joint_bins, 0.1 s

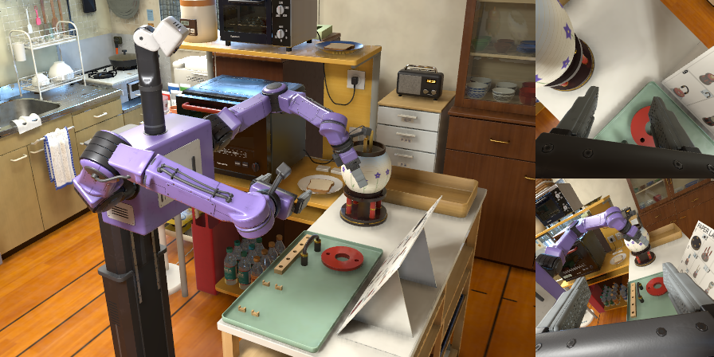R joints 138 28 24 78 74 -98 116, 545 -101 437, -17 97 -15, 96 13 -24, 94. L joints 144 76 39 114 45 98 43, 506 433 246, 32 31 -89, 62 -78 -5, 66. Torso joints 819. Base. Camera 1146 -1133 1000, -49 77 -41, 85 53 -2

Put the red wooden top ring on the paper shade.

128 128 128 128 128 128 128 255 119 124 129 131 133 116 132 179 128 128 128 128
